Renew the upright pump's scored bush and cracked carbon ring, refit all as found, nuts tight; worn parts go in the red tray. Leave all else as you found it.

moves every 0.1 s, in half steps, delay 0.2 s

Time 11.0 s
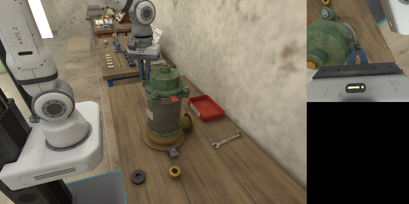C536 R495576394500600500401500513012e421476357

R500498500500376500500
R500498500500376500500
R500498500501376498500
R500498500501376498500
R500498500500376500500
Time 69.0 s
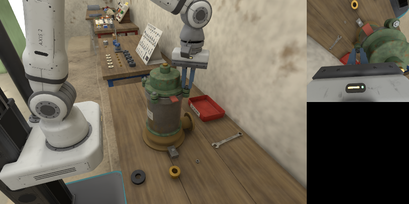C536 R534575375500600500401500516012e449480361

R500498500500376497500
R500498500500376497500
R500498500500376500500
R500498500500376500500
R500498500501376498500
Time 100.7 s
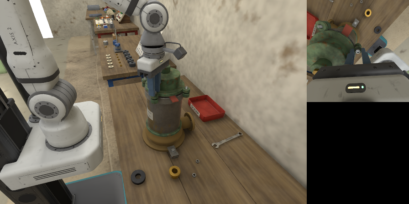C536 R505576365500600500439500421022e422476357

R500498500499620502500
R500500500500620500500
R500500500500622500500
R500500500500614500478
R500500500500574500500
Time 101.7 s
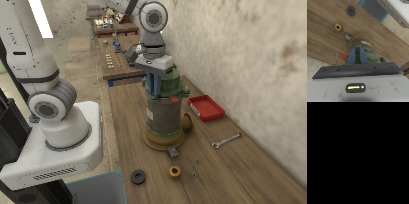C536 R505576365501600500419500558012e421476357

R500500500500452500500
R500500500500406500500
R500500500500384500500
R500500500500380500500
R500500500500378500500
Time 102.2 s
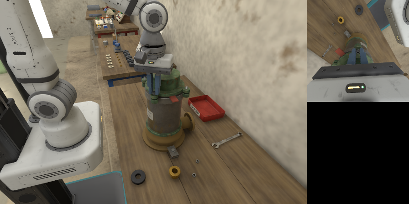C536 R505576365500600500401500517012e421476357

R500500500500378500500
R500500500501378498500
R500500500501378498500
R500500500501378498500
R500500500500378500500
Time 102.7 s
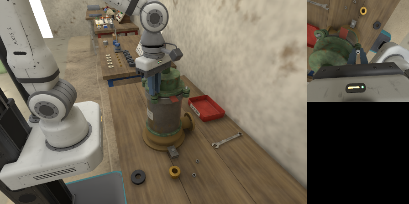C536 R505575365500600500440500420012e422476357

R498500499500380500500
R498500499501380498500
R498500499500378497500
R498500499498378499500
R498500499498378499500
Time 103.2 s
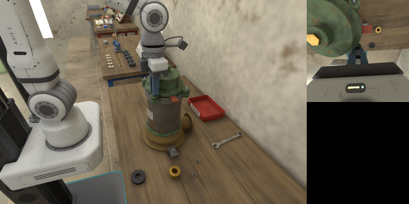C536 R505575365500600501543500410012e422476357

R498500499500378500500
R498500499500378500500
R498500499500378500500
R498500499500378500500
R500500500501378498500
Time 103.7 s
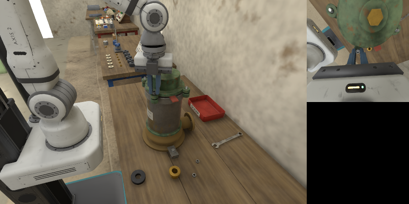C536 R505575365500600500600500497012e422476357

R500500500501378498500
R500500500501378498500
R500500500500378497500
R500500500501388498510
R500500500501428498500
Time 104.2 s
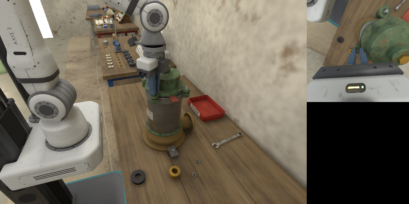C536 R505575365500600500548500588012e422476357

R500500500500472500500
hold
R500500500500500500500
hold
hold
R500498500500550500500
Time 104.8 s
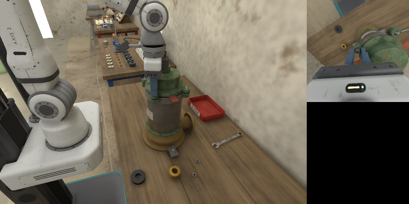C536 R505575365500600500506500600022e422476357

R501498498500598500500
R501500498500620500500
R500500500500622500500
R499500502499622502500
R500500500500622503500
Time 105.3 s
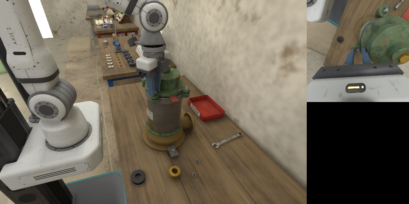C536 R505575365500600500567500575022e421476357

R500500500502622501500
R500500500500622500500
R500500500499622502500
R500500500499622502500
R501500498499622502500
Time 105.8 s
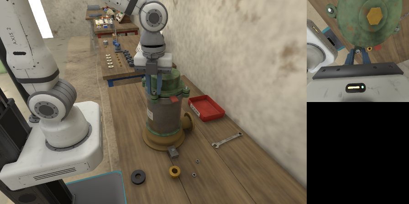C536 R505575365500600500597500474022e421476357

R500498500500622500500
R500500500500622500500
R500500500500622500500
R500500500500622500500
R500500500502622501500
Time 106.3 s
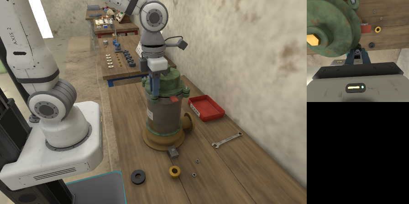C536 R505575365500600500521500402022e421476357

R500500500502622501500
R500500500499622502500
R500500500499622502500
R500500500500622500500
R500498500500622500500
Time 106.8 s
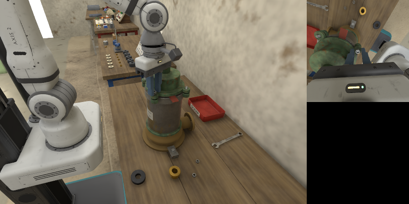C536 R505575365500600500422500437022e422476357

R499498502500622500500
R500500500500622500500
R500500500500614500478
R500500500502574501500
hold
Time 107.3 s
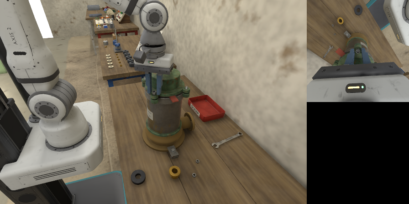C536 R505575365500600500409500541022e421476357

R500500500500504500500
R500500500498492499500
R500500500500450500500
R500500500500406500500
R500500500500384500500
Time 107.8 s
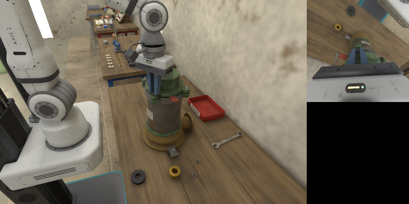C536 R505575365500600500417500555012e421476357

R500500500500378500500
R500500500501378498500
R500500500501378498500
R500500500501378498500
R500500500500378500500
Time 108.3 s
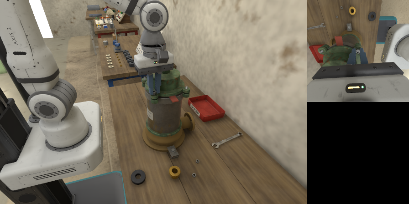C536 R505575365500600500411500455012e422476357

R500500500500378500500
R500500500501378498500
R500500500501378498500
R500500500501378498500
R500500500501378498500
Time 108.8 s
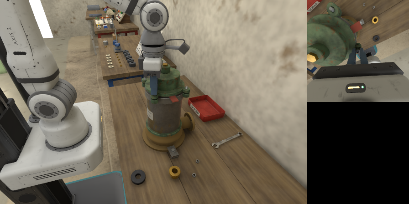C536 R505575365500600500500500400012e422476357

R500500500501378498500
R500500500501378498500
R500500500498378499500
R500500500500378497500
R500500500501378498500
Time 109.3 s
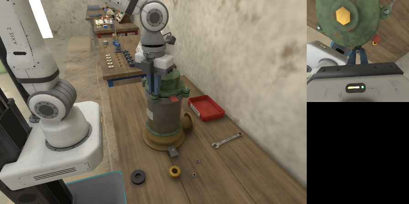C536 R505575365500600500589500454012e422476357

R500500500501378498500
R500500500500378500500
R500500500500378500500
R500500500501378498500
R500500500501378498500
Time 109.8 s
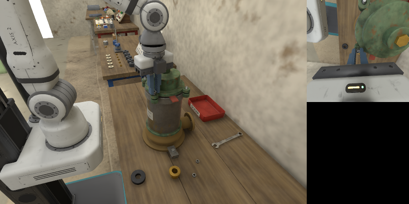C536 R505575365500600500581500559012e422476357

R500500500501386498510
R500500500501426498500
hold
R500500500500496500500
R500500500500500500500
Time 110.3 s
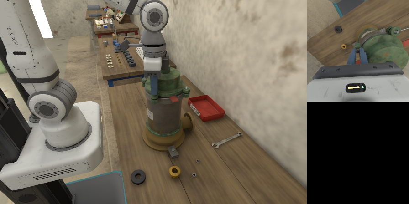C536 R505575365500600500507500600016e422476357

hold
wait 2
R500500500500548500500
R500500500500598500500
R500500500499620502500
R500500500499620502500
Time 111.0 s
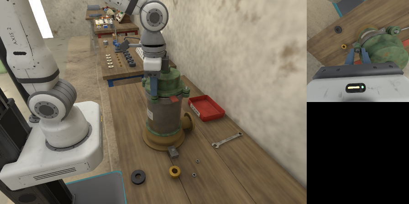C536 R505575365500600500518500598022e421476357

R500500500500620500500
R500498500500622500500
R500498500499622502500
R500500500499622502500
R500502500500622500500
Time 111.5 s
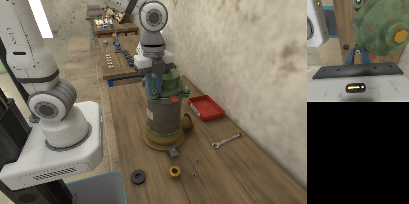C536 R505575365501600500596499529022e421476357

R500500500500622500500
R500500500502620501500
R500500500502620501500
R498500499499622502500
R500498500499622502500
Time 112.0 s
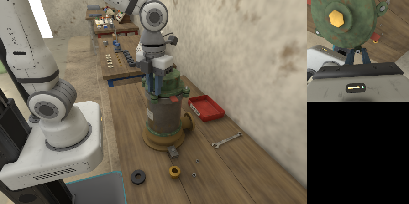C536 R505575365500600500570500429022e421476357

R502500501500620500500
R500500500500620500500
R498500499500622500500
R500500500500622500500
R500500500502622501500
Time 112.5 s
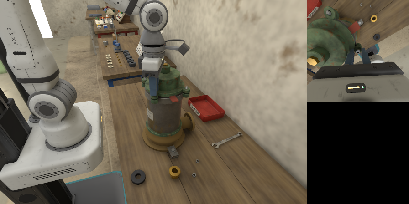C536 R505575365500600500469500405022e421476357

R500500500502622501500
R500500500499622502500
R500500500499620502500
R500498500500620500500
R500498500500614500478
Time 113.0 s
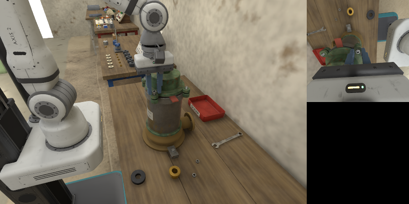C536 R505575365500600500401500485022e421476357

R500500500500574500500
hold
R500500500500504500500
hold
hold
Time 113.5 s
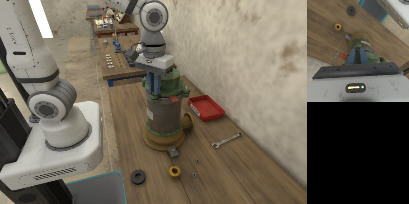C536 R505575365500600500418500557012e421476357

R500500500500492500500
R500500500500450500500
R500500500500404500500
R500500500500380500500
R500500500501376498500
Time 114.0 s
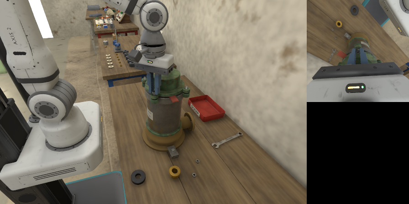C536 R505575365500600500407500536012e421476357

R500500500501376498500
R500500500500376500500
R500500500500376500500
R500500500501376498500
R500500500501376498500
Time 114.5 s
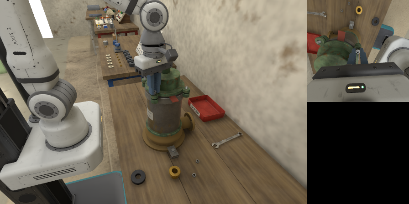C536 R505575365500600500426500432012e421476357

R500500500501376498500
R500500500500376500500
R500500500500376497500
R500500500501376498500
R500500500500376500500
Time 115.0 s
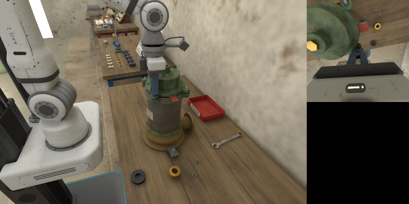C536 R505575365500600500529500404012e422476357

R500500500500376500500
R500500500501376498500
R500500500501376498500
R500500500500374497500
R500500500500374497500
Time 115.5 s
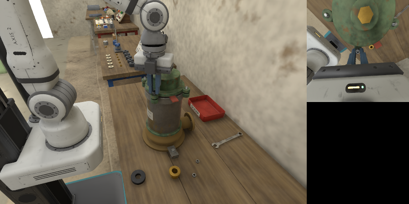C536 R505575365500600500599500484012e422476357

R500500500501376498500
R500500500501376498500
R500500500501384498500
R500498500500426500500
R500494500500472500500
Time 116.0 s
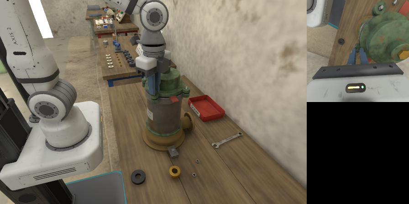C536 R505575365500600500557500582012e421476357

R500492500
R500492500
R500496500500500500500
hold
hold
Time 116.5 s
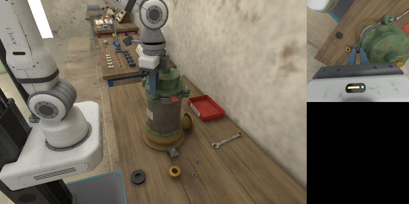C536 R505573365500600500538500593012e421476357

R501486496500504500500
R506478489500512500500
R515488471500528500500
R525510451500546500500
R539538436499564502500
R550556432499576502500
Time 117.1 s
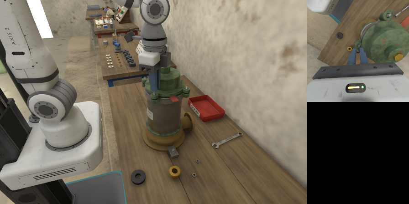C536 R506571362500600500547500589012e421476357

R556572440497582500500
R559578449498584499500
R559584462498584499500
R563588473498584499500
R564590486500582500500
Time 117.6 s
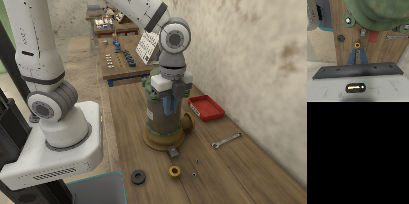C536 R519586347500600500591500540012e441478355

R564590496500582500500
R564590506498584499500
R563590516498584499500
R562588525500584500500
R558586532500584500500
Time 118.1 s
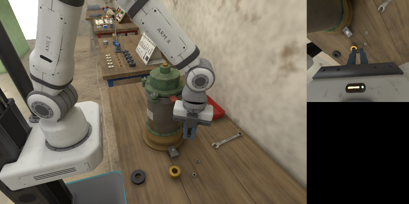C536 R535609343500600500594500466012e468487351

R556586538500584500500
R553584543498582499500
R542576540500572500500
R532566534501560498500
R518550519501538498500
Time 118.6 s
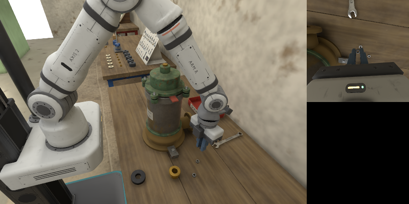C536 R551632352499600500546500411012e491503354

R507536508501516498500
R502526501500504500500
R498522499500502500512
R498514499
hold
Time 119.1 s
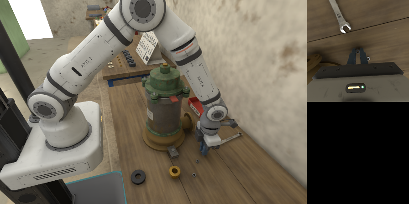C536 R555645357500600500517500402012e499512357

hold
hold
R500500500
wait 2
R502482501
R506458502
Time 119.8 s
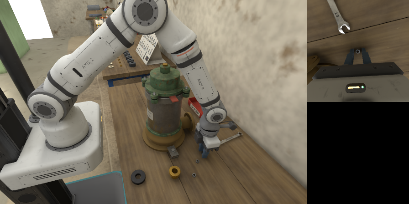C536 R555647357500600500517500401024e500513357

R522432507
R539418512500506500500
R545408520500532500500
R541402529500562500500
R530396536500578500500
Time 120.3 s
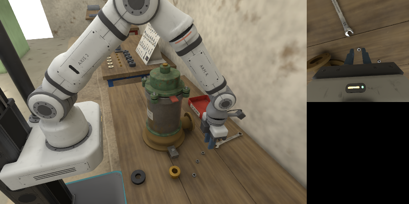C536 R561632359500600500513500401024e496508357

R518396542500580500500
R503398545500582500500
R490400553500582503500
R476404555502582501500
R463410558500582500500
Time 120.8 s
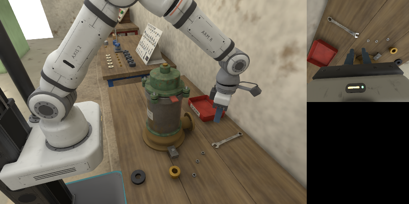C536 R565605369501600500446500416024e487499362

R451416558500582500500
R442422559500582503500
R435428559500584503500
R428434558500584500500
R421442558500582500500
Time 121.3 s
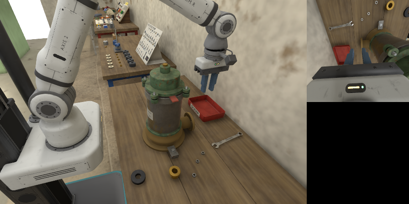C536 R554582384500600500403500474024e471489366

R416448557502582501500
R416458554500580503500
R418468551500574503500
R434488537500558500500
R456508524500542500500
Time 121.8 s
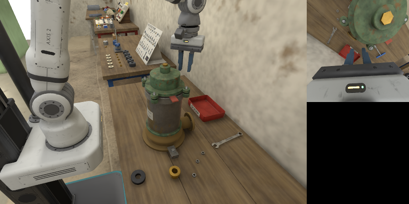C536 R532569399500600500411500546024e452481368

R479524511502522501500
R494532505502508501500
R498534499
R500530500500500500476
R500518500
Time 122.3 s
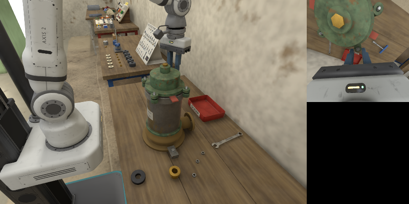C536 R524573403500600500426500567024e445479368

hold
hold
hold
hold
hold
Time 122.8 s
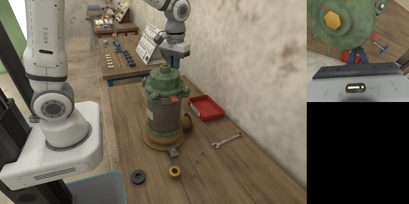C536 R524576403500600500426500567014e447480368

hold
R500500500500452500500
R500500500500402500500
R500500500500380500500
R500500500500378500500
R500500500500378500500
R500500500500378500500
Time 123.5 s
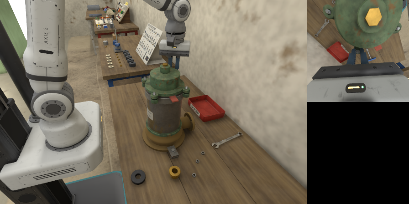C536 R524576403500600500400500507014e447480368

R500500500501378498500
R498500499501378498500
R498500499500380500500
R498500499500380500500
R498500499500378500500
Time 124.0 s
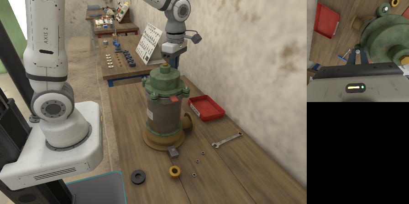C536 R525576404500600500448500414014e447480368

R498500499500378500500
R498500499500378500500
R498500499500378500500
R498500499500378500500
R498500499500378500500
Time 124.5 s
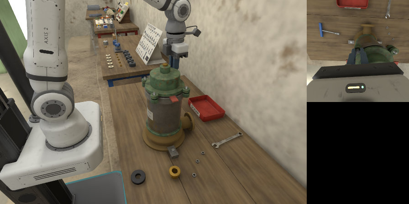C536 R524576404500600500552500415014e447480368

R498500499500378500500
R498500499501378498500
R500500497501378498500
R500500497500378500500
R500500497500378500500
